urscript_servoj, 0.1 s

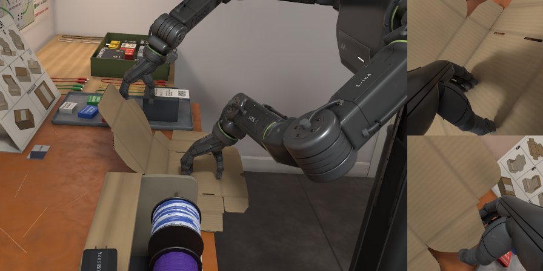R joints 93 31 -118 83 70 -45 56, 609 -140 130, -14 -2 -99, 98 16 -15, 44, tips 13 11 104, 17 69 105, 3 67 105, -10 68 102, -23 70 92. L joints 49 30 -89 106 20 -66 67, 436 18 17, -7 2 -100, -93 35 7, 62, tips 12 -1 104, 18 -76 106, 3 -76 105, -11 -78 102, -23 -77 91. Torso joints 742. Base. Camera 535 980 563, -8 -90 -42, -99 5 9
servoj([1.6240, 0.5393, -2.0576, 1.4436, 1.2226, -0.7834, 0.9811]) # right
rq_move(114) # right
set_thumb([0.013, 0.011, 0.104]) # right
set_index([0.017, 0.069, 0.105]) # right
set_middle([0.003, 0.067, 0.105]) # right
set_ring([-0.010, 0.068, 0.102]) # right
set_little([-0.023, 0.070, 0.092]) # right
servoj([0.8563, 0.5190, -1.5459, 1.8519, 0.3509, -1.1550, 1.1695]) # left
rq_move(59) # left
set_thumb([0.012, -0.001, 0.104]) # left
set_index([0.018, -0.076, 0.106]) # left
set_middle([0.003, -0.076, 0.105]) # left
set_ring([-0.011, -0.078, 0.102]) # left
set_little([-0.023, -0.077, 0.091]) # left
set_torso([0.742])
set_base([0.000, 0.000, 0.0000])

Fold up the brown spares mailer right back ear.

servoj([1.6984, 0.6568, -2.0920, 1.6447, 1.1767, -0.7201, 0.9125]) # right
rq_move(120) # right
set_index([0.018, 0.065, 0.105]) # right
servoj([0.8566, 0.5119, -1.5497, 1.8310, 0.3712, -1.1561, 1.1595]) # left
rq_move(51) # left
set_thumb([0.013, -0.002, 0.104]) # left
set_index([0.018, -0.079, 0.105]) # left
set_middle([0.004, -0.078, 0.106]) # left
set_ring([-0.010, -0.078, 0.102]) # left
set_little([-0.023, -0.079, 0.090]) # left
set_torso([0.741])
set_base([0.000, 0.000, -0.0001])
